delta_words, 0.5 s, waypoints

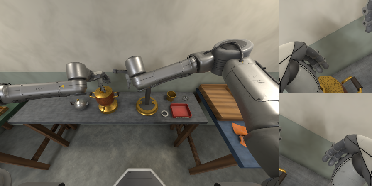R -69 410 493, -17 98 9, 1 -9 100, 66, tips 12 9 134, 25 93 136, 7 92 136, -11 92 131. L -220 441 489, 20 98 5, -4 6 -100, 66, tips 12 -10 134, 25 -93 135, 7 -92 136, -12 -92 131. Base. Head 0 46. Camera 682, 0 72 69, 100 0 0

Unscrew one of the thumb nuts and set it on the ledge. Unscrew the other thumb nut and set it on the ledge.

R right 124 up 20 near 1 tipnear 2 cw 5 tipleft 3 open 1t499500500i500500500m500500500r500500500 L right 124 down 16 away 3 tipnear 4 cw 9 tipright 3 open 1t500500500i500499501m500500499r500500500 B500500500
